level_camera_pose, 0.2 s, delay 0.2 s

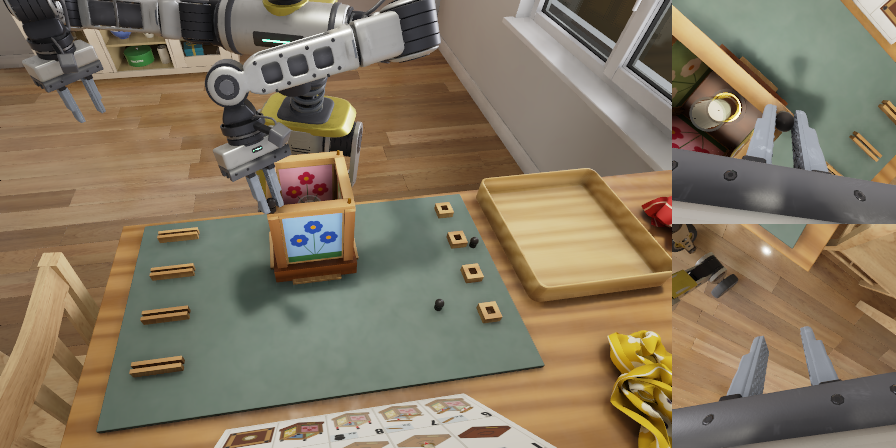R -508 449 702, -1 100 0, -60 -1 -80, 34. L -116 494 481, 21 94 -28, -79 -1 -62, 17. Base. Camera 732, 0 75 66, 100 0 0
R373612425499600500440499420034 L471623370521594472421499438017 B500500500

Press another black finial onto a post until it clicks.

L471623370521594472421499438034
